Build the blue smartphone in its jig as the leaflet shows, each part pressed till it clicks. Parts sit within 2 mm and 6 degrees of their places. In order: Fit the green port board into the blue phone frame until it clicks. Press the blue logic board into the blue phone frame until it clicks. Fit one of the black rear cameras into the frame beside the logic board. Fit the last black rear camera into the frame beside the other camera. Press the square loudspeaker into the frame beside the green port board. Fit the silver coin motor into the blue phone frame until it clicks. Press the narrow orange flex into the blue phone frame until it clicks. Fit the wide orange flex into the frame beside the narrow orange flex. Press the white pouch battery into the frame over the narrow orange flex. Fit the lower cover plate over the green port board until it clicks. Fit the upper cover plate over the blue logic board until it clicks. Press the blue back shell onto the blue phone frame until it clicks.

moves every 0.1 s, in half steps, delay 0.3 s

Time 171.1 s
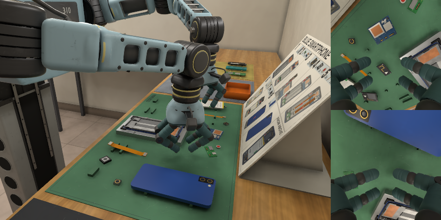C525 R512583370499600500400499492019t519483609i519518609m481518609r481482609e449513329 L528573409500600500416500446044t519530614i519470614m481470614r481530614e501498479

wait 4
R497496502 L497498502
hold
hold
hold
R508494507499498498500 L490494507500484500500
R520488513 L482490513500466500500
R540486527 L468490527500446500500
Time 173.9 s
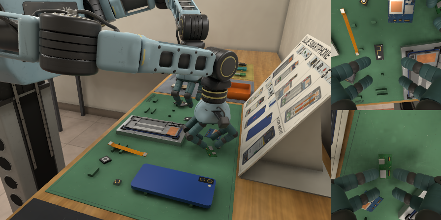C525 R530589381500600500401500488019t519483609i519518609m481518609r481482609e461519351 L520573416500600500454500411044t519530614i519470614m481470614r481530614e500494487

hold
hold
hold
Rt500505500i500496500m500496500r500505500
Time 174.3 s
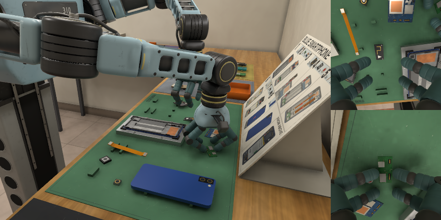C525 R530591381500600500401500488019t519483609i519518609m481518609r481482609e461520351 L519573416500600500454500411044t519530614i519470614m481470614r481530614e500494487

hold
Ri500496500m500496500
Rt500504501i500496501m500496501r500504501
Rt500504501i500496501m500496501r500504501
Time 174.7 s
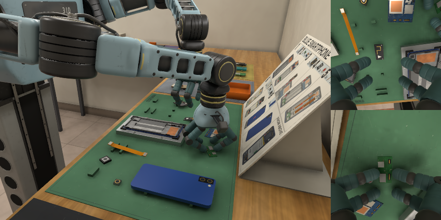C525 R530591381501600500401501488015t519485609i519516608m481516608r481484609e461520351 L519573416500600500454500411044t519530614i519470614m481470614r481530614e500494487

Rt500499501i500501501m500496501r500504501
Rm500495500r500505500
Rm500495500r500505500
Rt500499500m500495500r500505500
